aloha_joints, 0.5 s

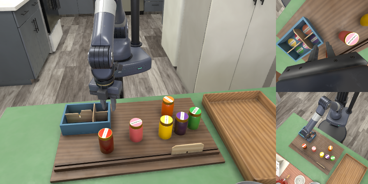R joints 22 46 75 1 65 13, 514 -182 142, -10 6 -99, 58 81 -1, 28. Torso joints 496. Base. Camera 1136 -314 662, -75 31 -58, 38 93 0
[0.392, 0.808, 1.308, 0.025, 1.141, 0.221, 0.25, 0.496, 0.000, 0.000, 0.000]

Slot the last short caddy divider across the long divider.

[0.303, 0.961, 1.043, 0.164, 1.349, 0.614, 0.25, 0.496, 0.000, 0.000, 0.001]
